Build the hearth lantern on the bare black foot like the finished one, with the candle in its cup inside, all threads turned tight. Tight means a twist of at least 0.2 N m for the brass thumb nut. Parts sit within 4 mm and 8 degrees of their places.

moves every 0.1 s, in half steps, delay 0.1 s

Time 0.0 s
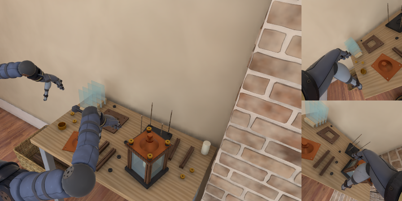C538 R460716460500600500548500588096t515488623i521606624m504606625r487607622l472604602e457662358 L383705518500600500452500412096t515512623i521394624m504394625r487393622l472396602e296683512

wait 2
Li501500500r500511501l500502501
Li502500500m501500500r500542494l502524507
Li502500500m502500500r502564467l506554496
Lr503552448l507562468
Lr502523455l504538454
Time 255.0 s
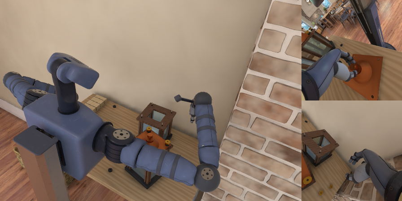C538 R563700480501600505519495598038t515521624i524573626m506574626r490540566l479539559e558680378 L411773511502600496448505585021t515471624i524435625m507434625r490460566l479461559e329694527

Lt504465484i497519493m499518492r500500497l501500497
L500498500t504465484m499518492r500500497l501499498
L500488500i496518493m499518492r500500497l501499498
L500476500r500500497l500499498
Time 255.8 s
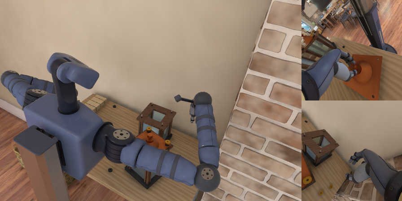C538 R563700480501600505519495598038t515521624i524573626m506574626r490540566l479539559e558680378 L411763511502600496448505585017t515469624i523437625m506436625r490460558l479459553e327691525

L500482500
L500494500r500499499l500499498
hold
hold
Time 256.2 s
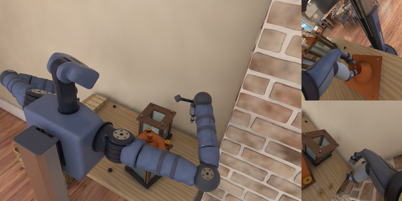C538 R563700480501600505519495598038t515521624i524573626m506574626r490540566l479539559e558680378 L411761511502600496448505585017t515469624i523437625m506436625r490459557l478458551e326691525

Lr499499499
hold
L500500500
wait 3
Lt503465484r500499500l501503503
hold
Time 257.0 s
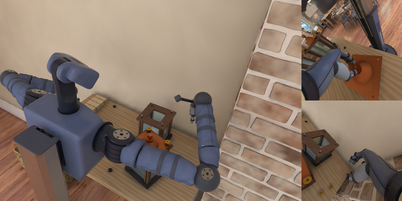C538 R563700480501600505519495598038t515521624i524573626m506574626r490540566l479539559e558680378 L411762511502600496448505585017t515469624i523437625m506436625r490458556l478458551e326691525

Ll502503503
Ll502502502
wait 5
L509490502500498500500
L520478503500492500500
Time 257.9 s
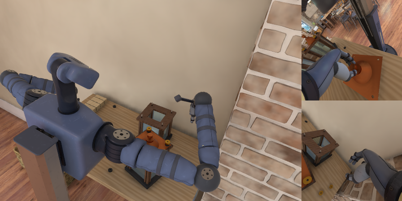C538 R563700480501600505519495598038t515521624i524573626m506574626r490540566l479539559e558680378 L411761511502600496448505585017t515469624i523437625m506436625r490457556l480462554e327691525

L536462505500486500500
L552448506501480498500
L567434507501476498500e530490527
L576426509500472500500
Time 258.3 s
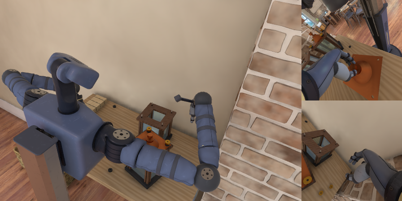C538 R563700480501600505519495598038t515521624i524573626m506574626r490540566l479539559e558680378 L418754513503600496440505580017t515469624i523437625m506436625r490457556l480462554e329691527

L577424510498470499500
L578424508498470499500
L578422508500470500500
L577422510500470500500
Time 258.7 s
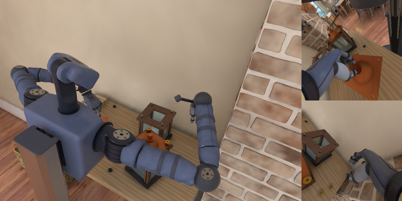C538 R563700480501600505519495598038t515521624i524573626m506574626r490540566l479539559e558680378 L435738515504600496424505565017t515469624i523437625m506436625r490457556l480462554e338688535

L577424510501470498500e564468535
L578424508501470498500e565460533
L578424508500470500500
L578428508498470499500
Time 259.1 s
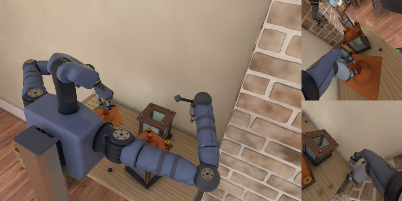C538 R563700480501600505519495598038t515521624i524573626m506574626r490540566l479539559e558680379 L452722517504600498411505546017t515469624i523437625m506436625r490457556l480462554e352682543

L583440509500470497500
L589454511501470498500
L596472511500470500500
L603488512500470500500e597468507
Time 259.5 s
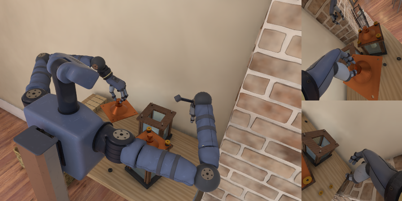C538 R563700480501600505519495598038t515521624i524573626m506574626r490540566l479539559e558680379 L471709519505600499403505525017t515469624i523437625m506436625r490457556l480462554e370674548

L606496514501470498500
L606498514501470498500
L608498512501470498500
L605500513501470498500
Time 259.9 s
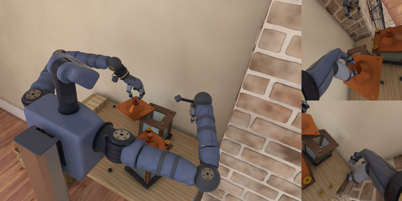C538 R563700480501600505519495598038t515521624i524573626m506574626r490540566l479539559e558680379 L497707522505600500400505500017t515469624i523437625m506436625r490457556l480462554e397668547

L600504512501470498500
L593510512501474498500e587492473
L572518511501480498500e568498476
L547524507501486498500e545508483
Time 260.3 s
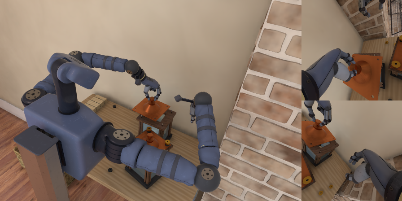C538 R563700480501600505519495598038t515521624i524573626m506574626r490540566l479539559e558680379 L516708524505600501402505482017t515469624i523437625m506436625r490457556l480462554e413666543

L521524505500492500500e523512492
L505518504e510508497
L499510502
L497500500501500498500
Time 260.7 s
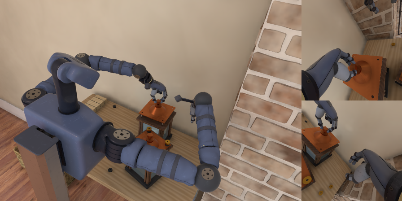C538 R563700480501600505519495598038t515521624i524573626m506574626r490540566l479539559e558680378 L523714525505600501403505475017t515469624i523437625m506436625r490457556l480462554e419668541

L498496499
hold
hold
hold
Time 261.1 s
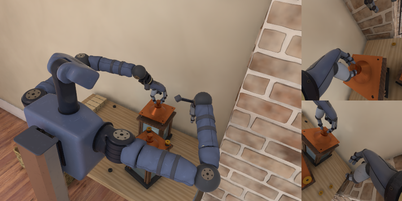C538 R563700480501600505519495598038t515521624i524573626m506574626r490540566l479539559e558680379 L523713525506600502403506475017t515469624i523437625m506436625r490457556l480462554e419668541

hold
L500498500
hold
L498500499
hold
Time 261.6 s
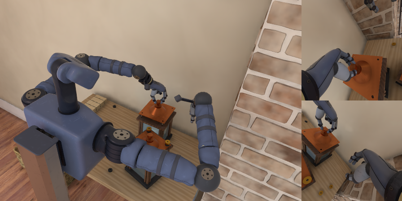C538 R563700480501600505519495598038t515521624i524573626m506574626r490540566l479539559e558680379 L523714525506600501403506475017t515469624i523437625m506436625r490457556l480462554e419668541

L498502499
L498502499
L500502497
L498502499
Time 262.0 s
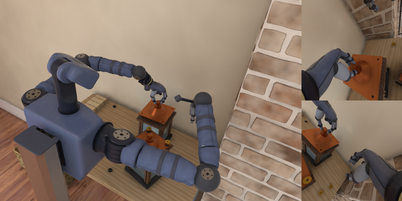C538 R563700480501600505519495598038t515521624i524573626m506574626r490540566l479539559e558680379 L523714525506600501403506475017t515469624i523437625m506436625r490457556l480462554e419669541

L498504499
L498506499
L498510499
L498514499
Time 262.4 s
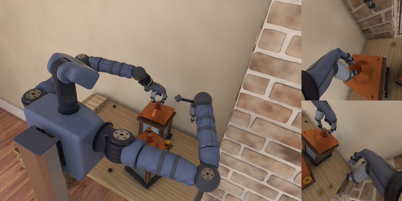C538 R563700480501600505519495598038t515521624i524573626m506574626r490540566l479539559e558680379 L523716525506600501403506475017t515469624i523437625m506436625r490457556l480462554e419670541

L497518500
L500520500
L500514500
L498506499
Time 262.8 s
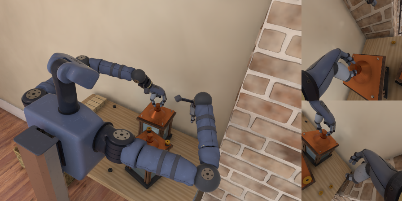C538 R563700480501600505519495598038t515521624i524573626m506574626r490540566l479539559e558680379 L523720525505600501403506475017t515469624i523437625m506436625r490457556l480462554e419672541

hold
hold
L500498500
hold
hold
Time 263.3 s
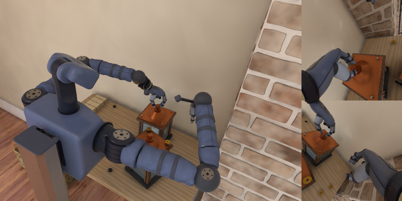C538 R563700480501600505519495598038t515521624i524573626m506574626r490540566l479539559e558680379 L523721525506600502403506475018t515469624i523437625m506436625r490457556l479462554e419673541

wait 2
L498500499t501481494i499509497m500509496l499500500
Lt500501500i500501500m500501500l500500501
Lt500502500i500499500m500499500l501500500
Lt500502500i500497500m500497500l501500500
Lt500503500i500496500m500496500
Lt500508500i500492500m500492500r500501502l500500501
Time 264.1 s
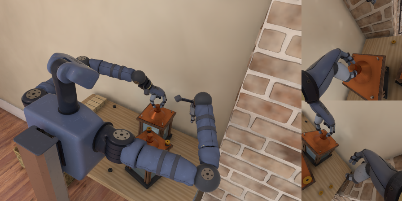C538 R563700480501600505519495598038t515521624i524573626m506574626r490540566l479539559e558680379 L523721525506600502403506475023t515472624i524435625m506433625r490457556l479462554e419673541

Lt500509500i500492500m500492500r500500504l500500502
Lm500495500r500501505l500499504
Lr500501503
Lt501501500r500503504l500499503
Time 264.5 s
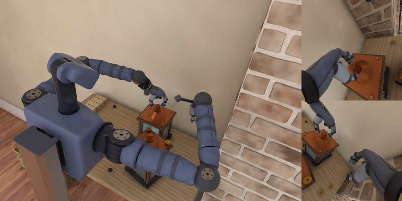C538 R563700480501600505519495598038t515521624i524573626m506574626r490540566l479539559e558680379 L523721525506600502403506475040t514481624i524426625m506426625r490458561l479462558e419673541

L500498500r500502503
L500492500r500501503
L498478499r500500502
L498464499r500500502
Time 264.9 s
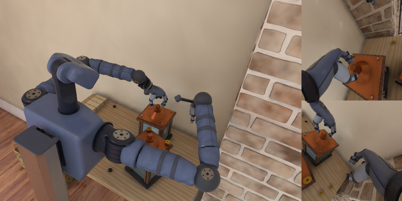C538 R563700480501600505519495598038t515521624i524573626m506574626r490540566l479539559e558680379 L523719525506600501403506475040t515481624i524426625m506426625r490460564l478461559e419672541

L489456494e490470500
L475454484
L458462469
L442476457
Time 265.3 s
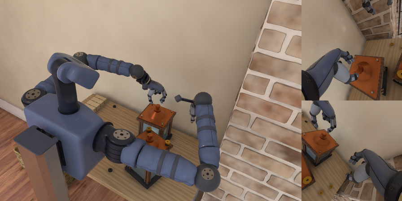C538 R563700480501600505519495598038t515521624i524573626m506574626r490540566l479539559e558680378 L518710521506600502403506475040t515481624i524426625m506426625r490460566l478461559e415666542

L434488451
L436498452
L449500462e471486506
L468500476
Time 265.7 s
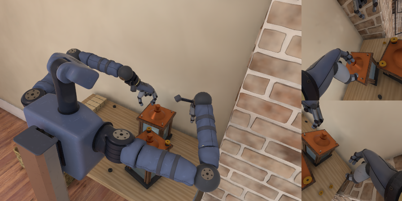C538 R563700480501600505519495598038t515521624i524573626m506574626r490540566l479539559e558680378 L506709512506600502403506475040t515481624i524426625m506426625r490460566l478461559e409664544

L484500488
L494500495
L498500499
hold
hold
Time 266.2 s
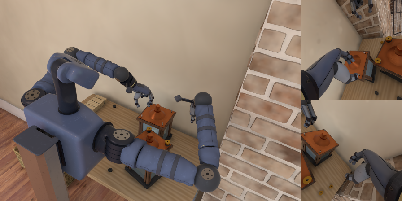C538 R563700480501600505519495598038t515521624i524573626m506574626r490540566l479539559e558680379 L503709510506600502403506475040t515481624i524426625m506426625r490460566l478461559e406662544

Lt500500501i500498501
Lt500507502i499490502m500510495
Lt500518501i496479501m499522480
Lt500526499i494475499m500529461
Lt500524498i494479497m501520456
Li495489497m501508471
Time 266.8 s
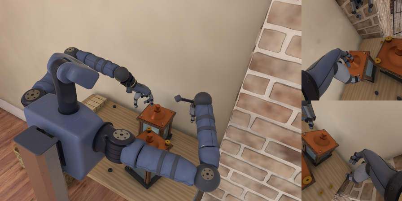C538 R563700480501600505519495598038t515521624i524573626m506574626r490540566l479539559e558680379 L503709510506600502403506475055t515497625i520406627m505448605r490460566l478461559e406662544

hold
Lm500500496
Lm500500498
hold
hold
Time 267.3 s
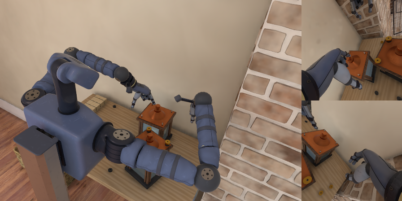C538 R563700480501600505519495598038t515521624i524573626m506574626r490540566l479539559e558680379 L503709510506600502403506475071t515512623i515395624m506456574r490460566l478461559e406662544

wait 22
L490500493500502500500t500490501i500504501
L477500483500508500500t500484501i500511502
L460498470502514501500t500484497i500512501
L442500457500520503500t500486490i500513496
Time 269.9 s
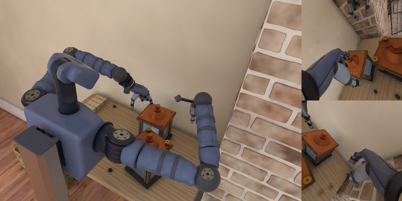C538 R563700480501600505519495598038t515521624i524573626m506574626r490540566l479539559e558680379 L498709506505600502402506481052t515497624i515405626m506456574r490460566l478461559e403662545

L429504448499524502500t501487484i500511491
L424510444499528502500t501490486i501513483e454502508
L434528451500530503500t501492491i501511486
L450552463500530503500t500496497i501509492
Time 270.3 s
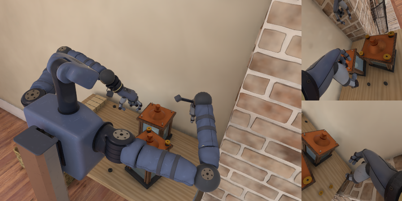C538 R563700480501600506519494598038t515521624i524573626m506574626r490540566l479539559e558680378 L483711495505600501400505501029t517483607i516422610m506456574r490460566l478461559e394664547

L469578477500530503500t500496499i500503498
L482594487500530503500t500499500i500502499
L489602492499530502500t500495499i501505498m500500498r500499499l501500499
L489606492499530502500t500500499i500503499m501500500r500499500l501500500e495560504
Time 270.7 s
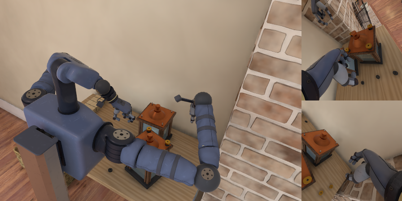C538 R563700480501600505519495598038t515521624i524573626m506574626r490540566l479539559e558680378 L478728491503600501402503521024t517480606i516426608m506456574r490460566l478461559e392673549

L489606492500528503500t500496499i501506499m500500498r500499498l500499499
L489606492502528501500t500501500i500498501m500500501r500500501l500500501
L490606493500530500500t500501501
L490606493499530502500i499496501
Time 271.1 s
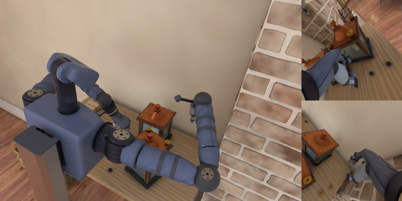C538 R563700480501600505519494598038t515521624i524573626m506574626r490540566l479539559e558680378 L476751490502600500409501542020t517478606i517430607m506456573r490460565l479461559e391686549

L489604492500528503500e518538493
L489602492502528501500e523532492
L490594493502526501500
L492580494500522500500
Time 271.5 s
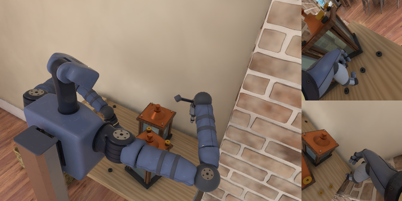C538 R563700480501600505519495598038t515521624i524573626m506574626r490540566l479539559e558680378 L473774488500600500420500561023t517479607i516427608m506456574r490460566l479461560e394696547

L495556496500516500500
L496534499500510500500
L498514499
hold
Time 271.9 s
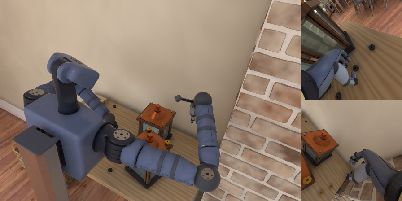C538 R563700480501600505519495598038t515521624i524573626m506574626r490540566l479539559e558680379 L472785487500600500427500569023t517479607i516427608m506456574r490460566l479461560e399701546

hold
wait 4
L498508499
L497516500
L497524500
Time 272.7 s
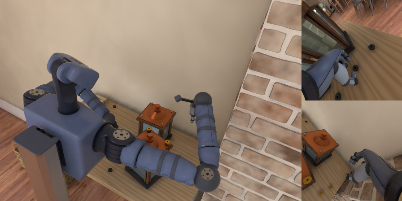C538 R563700480501600505519495598038t515521624i524573626m506574626r490540566l479539559e558680379 L472786487500600500427500569023t517479607i516427608m506456574r490460566l479461560e398701546

L500528500
L500524500
L500516500
L500508500
